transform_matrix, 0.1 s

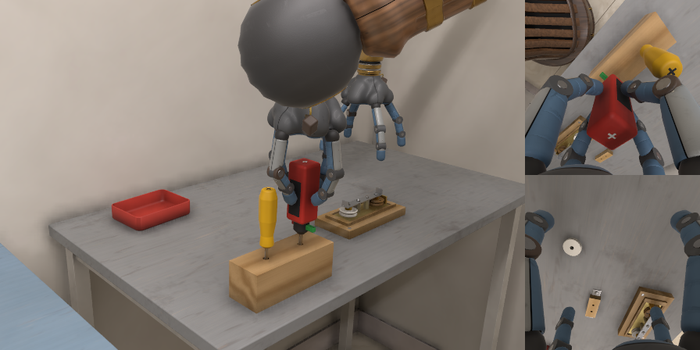R 268 -650 119, 0 0 -100, -26 96 0, 195, tips 0 -110 179, 109 0 179, 0 109 179, -109 0 179. L 448 -125 174, 0 0 -100, 71 71 0, 42, tips 0 30 179, 31 0 179, 0 -31 179, -31 0 179. Base. Camera 496 803 519, 2 -95 -32, -100 -3 2
right matrix: -0.964 -0.265 0.003 0.268 -0.265 0.964 0.000 -0.650 -0.002 -0.001 -1.000 0.119; gripper: 0.195; thumb: 0.000 -0.110 0.179; index: 0.109 0.000 0.179; middle: 0.000 0.109 0.179; ring: -0.109 0.000 0.179
left matrix: -0.706 0.708 0.001 0.448 0.708 0.706 0.000 -0.125 0.000 0.001 -1.000 0.174; gripper: 0.042; thumb: 0.000 0.030 0.179; index: 0.031 0.000 0.179; middle: 0.000 -0.031 0.179; ring: -0.031 0.000 0.179
base: 0.000 0.000 0.000

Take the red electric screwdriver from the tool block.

left matrix: -0.706 0.708 0.001 0.448 0.708 0.706 0.001 -0.125 0.000 0.001 -1.000 0.174; gripper: 0.024; thumb: 0.000 0.026 0.179; index: 0.025 0.000 0.179; middle: 0.000 -0.028 0.179; ring: -0.027 0.000 0.179
